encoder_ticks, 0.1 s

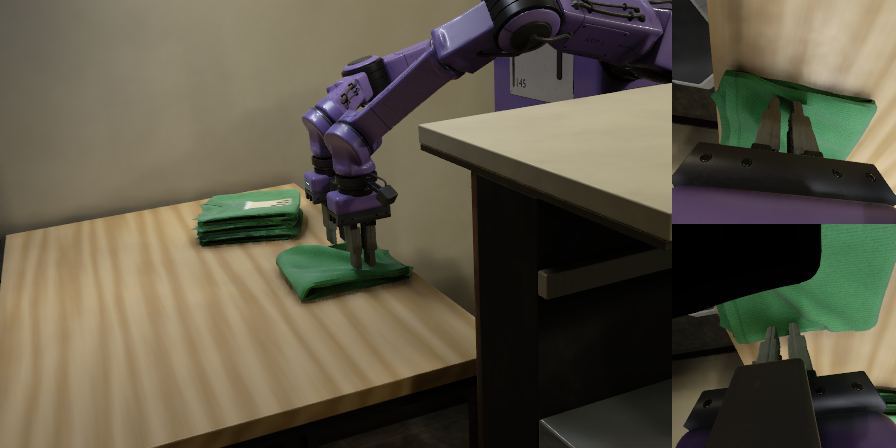R joints 73 24 96 85 -72 -106 4, 525 -64 51, -1 0 -100, 100 1 -1, 14. L joints 110 10 43 84 -42 -62 -17, 527 64 45, 0 0 -100, 100 1 0, 14. Torso joints 747. Base. Camera 958 1210 526, -30 -90 -32, -93 35 -8
2875,2325,3141,3015,1232,838,2089,14,3305,2160,2543,3005,1565,1337,1850,14,747,0,0,2048

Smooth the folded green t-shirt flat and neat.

2860,2320,3136,3002,1207,862,2072,14,3277,2157,2542,2991,1540,1351,1851,14,747,0,0,2048
